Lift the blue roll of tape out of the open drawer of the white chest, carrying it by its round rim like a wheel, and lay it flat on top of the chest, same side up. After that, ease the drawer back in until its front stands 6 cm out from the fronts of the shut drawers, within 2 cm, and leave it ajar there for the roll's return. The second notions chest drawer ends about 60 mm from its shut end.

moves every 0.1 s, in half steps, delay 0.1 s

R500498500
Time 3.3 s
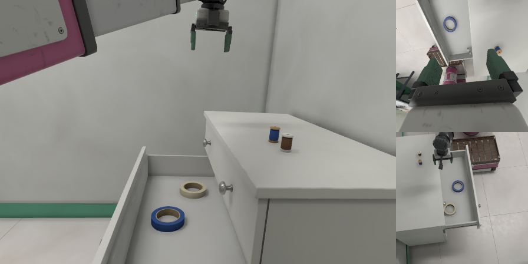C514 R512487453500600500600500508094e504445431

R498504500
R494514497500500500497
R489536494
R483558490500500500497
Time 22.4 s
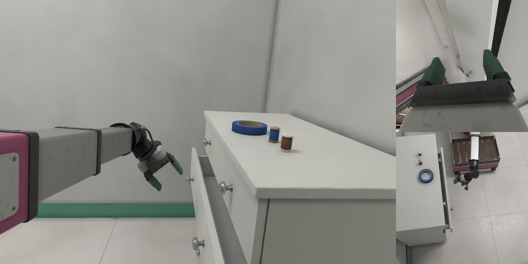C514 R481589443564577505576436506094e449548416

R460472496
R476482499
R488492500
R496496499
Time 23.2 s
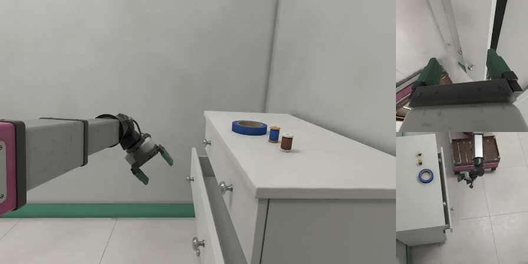C514 R476586442564577505576436506093e444544415

hold
hold
hold
hold
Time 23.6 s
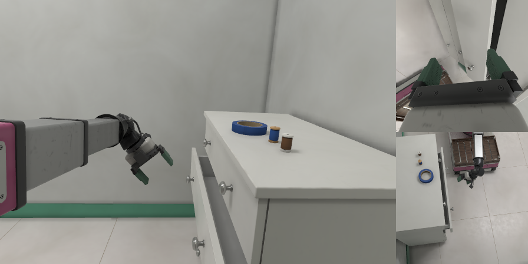C514 R476586442564577505576436506093e444544415

done
